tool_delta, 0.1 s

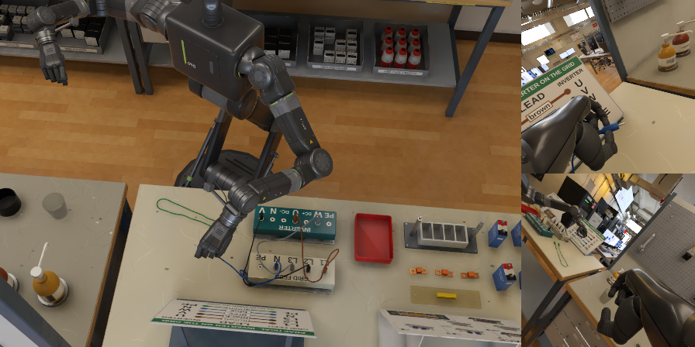R -637 1463 1263, 15 91 -40, 31 -42 -85, 10, tips 18 29 106, 17 65 108, 6 43 74, -10 40 66, -22 39 60. L -155 1570 704, -30 95 -6, 47 21 86, 1, tips 18 -35 106, 19 -56 107, 7 -45 63, -10 -44 55, -22 -42 50. Base. Camera 1716, 1 85 53, 100 -1 0

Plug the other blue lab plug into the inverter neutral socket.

R500500500500500500500t500500500i500500500m500500500r500500499l500500500 L490517484506490518499t501493497i501507496m500500500r500500500l501500500 B500500500
